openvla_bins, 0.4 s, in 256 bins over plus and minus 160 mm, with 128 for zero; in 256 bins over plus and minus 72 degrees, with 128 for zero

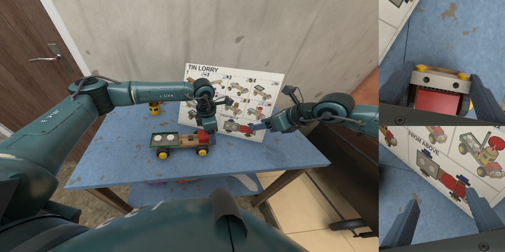R 276 -6 500, -35 18 92, 84 -37 39, 62. L 93 36 528, 25 69 68, 5 69 -72, 71. Base. Head 13 44. Camera 467, 0 -72 -69

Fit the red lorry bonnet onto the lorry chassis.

128 128 128 128 128 128 144 128 133 133 128 128 128 138 128 128 128 128 128
